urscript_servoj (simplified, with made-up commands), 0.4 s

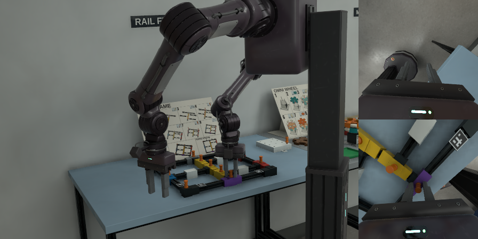R joints 43 30 -101 96 -56 -43 47, 264 -78 46, 0 0 -100, -99 -17 0, 25. L joints 57 85 -99 111 -50 -17 10, 300 395 151, 0 0 -100, 98 -17 0, 44. Torso joints 900. Base. Camera -315 1323 602, 48 -85 -21, -87 -48 -6
right: servoj([0.7532, 0.5169, -1.7554, 1.6769, -0.9719, -0.7546, 0.8221])
right: rq_move(198)
left: servoj([0.9929, 1.4774, -1.7297, 1.9343, -0.8777, -0.2908, 0.1814])
left: rq_move(152)
set_torso([0.900])
set_base([0.000, 0.000, 0.0000])

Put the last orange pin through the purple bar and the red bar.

right: servoj([0.7822, 0.5633, -1.6991, 1.8074, -1.1186, -0.7703, 0.9380])
set_base([0.000, 0.000, -0.0001])
